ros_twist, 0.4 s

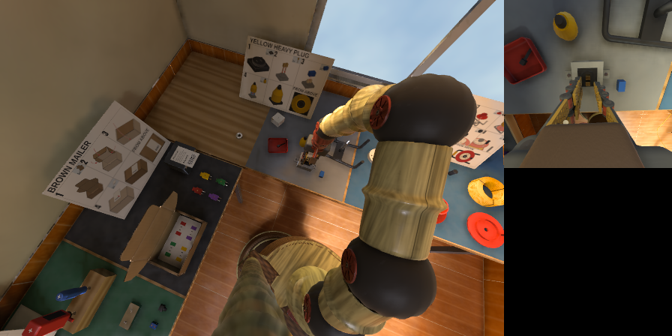R 471 283 848, 0 -1 -100, 36 -93 1, 26. Base. Camera 20 233 1720, 27 24 -93, 66 -75 0

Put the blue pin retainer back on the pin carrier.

twist: {linear: {x: 0.021, y: -0.142, z: 0.025}, angular: {x: 0.01, y: -0.01, z: -0.01}}
gripper: {position: 0.036}
cmd_vel: {linear: {x: 0.000, y: 0.000}, angular: {z: 0.000}}
